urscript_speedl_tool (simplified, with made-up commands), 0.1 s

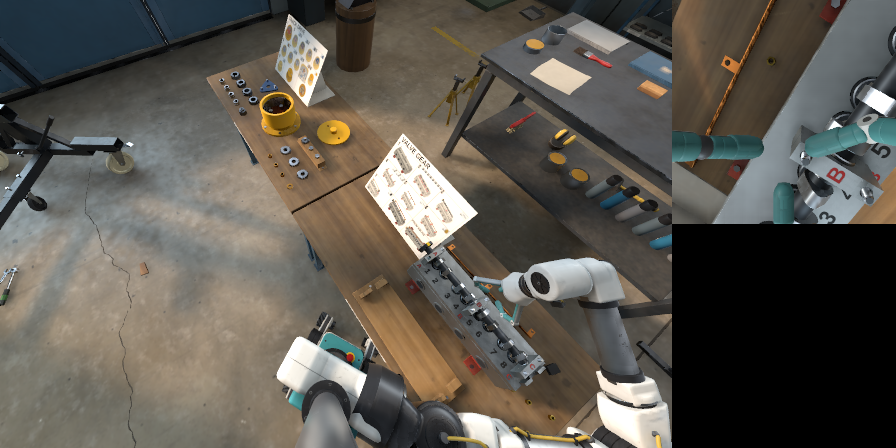R 486 818 153, 9 99 8, -83 12 -54, 34, tips 0 -23 167, 21 12 167, -21 12 168. Base. Camera 1008, -1 90 44, 100 1 0

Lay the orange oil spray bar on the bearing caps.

speedl(in_tool([-0.005, 0.000, -0.023, 0.00, 0.00, 0.00]), a=5)
rq_move(205)
set_thumb([0.000, 0.000, 0.000])
set_index([0.000, 0.000, 0.000])
set_middle([0.000, 0.000, 0.000])
set_base([0.000, 0.000, 0.00])
